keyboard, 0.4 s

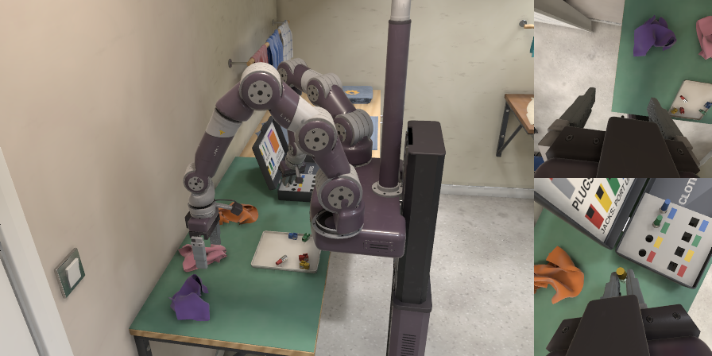R 32 916 1691, -20 87 45, 92 1 40, 15. L -197 749 1014, 0 100 0, 24 0 97, 94. Base. Camera 1040, -3 47 88, 100 6 0

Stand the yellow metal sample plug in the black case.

R> d8 w27 i7 e14 j2 x7
